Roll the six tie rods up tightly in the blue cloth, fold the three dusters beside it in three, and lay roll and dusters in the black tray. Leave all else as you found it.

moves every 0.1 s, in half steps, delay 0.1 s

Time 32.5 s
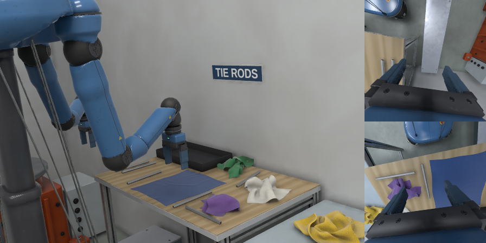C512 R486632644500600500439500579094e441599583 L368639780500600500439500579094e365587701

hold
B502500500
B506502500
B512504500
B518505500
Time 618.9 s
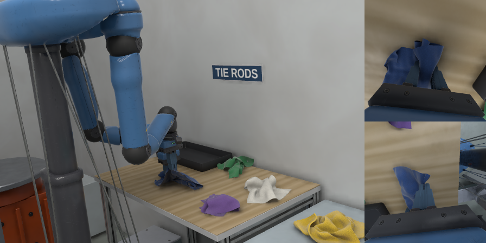C512 R480646677500600500421500439002e455601602 L474671717500600500579500561031e400600692

hold
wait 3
R496502498
R493504497
R491504496
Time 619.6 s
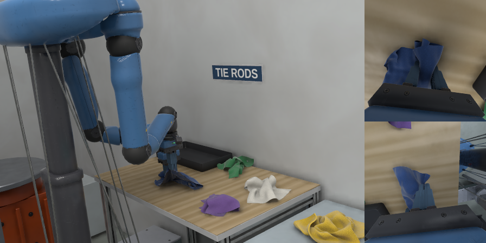C512 R480646677500600500421500439002e455601602 L474671718500600500579500561031e400600692

R491504496
R491504496
R491504496
R491504496
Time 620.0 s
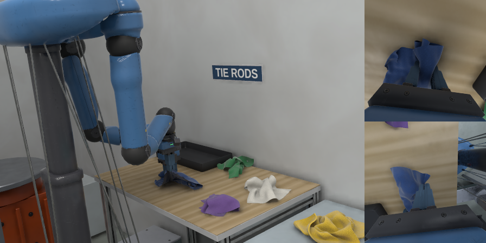C512 R478647676500600500421500439002e454601601 L474671718500600500579500561031e400600692

R491504496
R491504496
R491502496
hold
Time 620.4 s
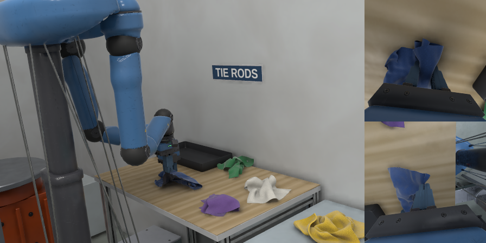C512 R475648675500600500421500439002e454601599 L474671718500600500579500561031e400600692

hold
hold
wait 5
R498504499
R495508496
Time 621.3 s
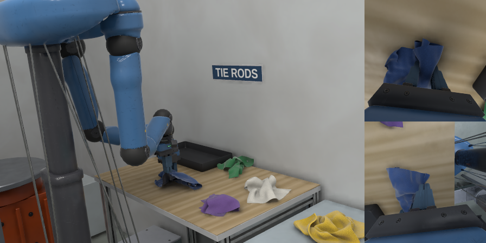C512 R475648675500600500421500439002e454601598 L474671718500600500579500561031e400600692

R494508493
R494506495
R495506496
R495506496
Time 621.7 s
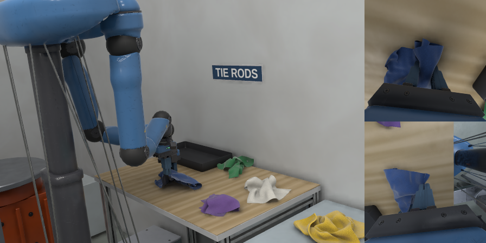C512 R474650673500600500421500439002e454601597 L474671717500600500579500561031e400600692

R495506496
R495506496
R497504497
hold
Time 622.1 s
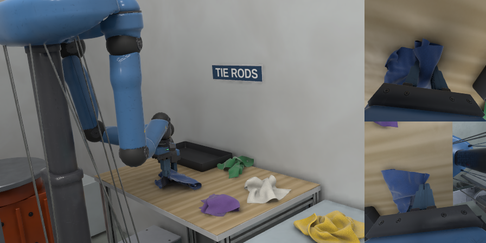C512 R473651672500600500421500439002e453601595 L474671718500600500579500561031e400600692

hold
R498508499
R497516497
R495520496
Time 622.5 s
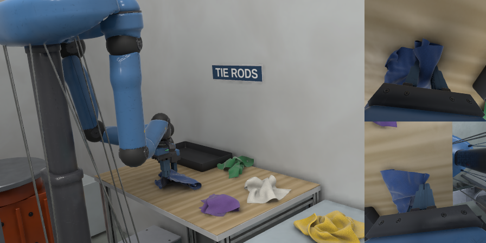C512 R472652672500600500421500439002e453601595 L474671718500600500579500561031e400600692

R495520498
R496518498
R497518497
R497518497
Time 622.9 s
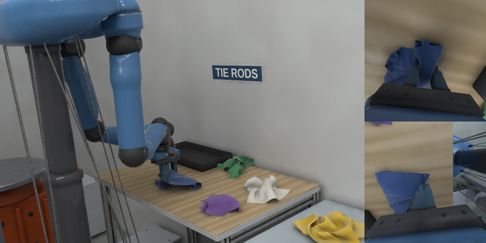C512 R471657671500600500421500439002e453601594 L474671717500600500579500561031e400600692

R496518498
R498520499
R498520499
R500520500
